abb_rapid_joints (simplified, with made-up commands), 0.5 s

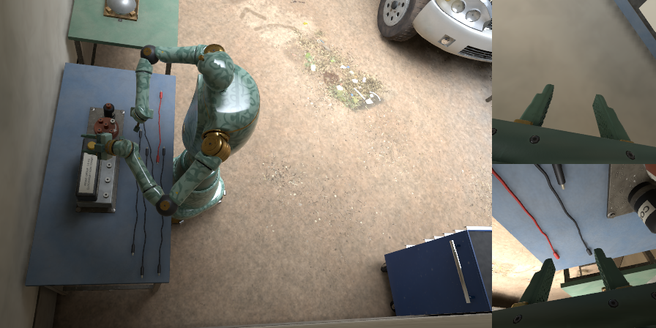R joints 78 12 -110 98 118 -129 49, 356 -128 178, 1 -55 -84, 100 -1 2, 57. L joints 55 49 -62 115 31 -60 -61, 580 176 374, 89 -26 -38, -6 76 -65, 57. Torso joints 469. Base. Camera 312 930 1924, -26 -40 -88, -96 5 26
T_ROB_R: MoveAbsJ [77.6,12.2,-110.2,97.7,118.2,-129.2,48.8], v10, fine, tool0;
T_ROB_R: g_MoveTo 57.0;
T_ROB_L: MoveAbsJ [55.0,48.9,-61.9,114.9,31.3,-60.0,-60.8], v10, fine, tool0;
T_ROB_L: g_MoveTo 57.2;
Set_torso [468.8];
Set_base [0.0,0.0,0.0];

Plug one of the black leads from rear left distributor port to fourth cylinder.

T_ROB_R: MoveAbsJ [74.8,9.2,-109.8,92.3,116.0,-128.4,46.8], v50, fine, tool0;
T_ROB_R: g_MoveTo 45.0;
T_ROB_L: MoveAbsJ [49.6,52.0,-60.5,108.0,35.6,-69.2,-50.9], v300, fine, tool0;
T_ROB_L: g_MoveTo 45.2;
Set_base [0.0,-0.1,0.0];
